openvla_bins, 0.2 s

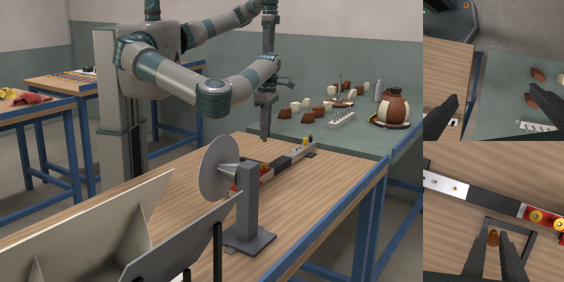R 197 -23 1591, 0 94 33, -46 29 -84, 20. L 260 -409 1979, 1 94 34, 31 -32 89, 128. Base. Camera 648, -1 -94 -33

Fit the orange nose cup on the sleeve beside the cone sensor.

160 117 157 128 128 128 0 128 128 128 128 128 128 255 128 128 128
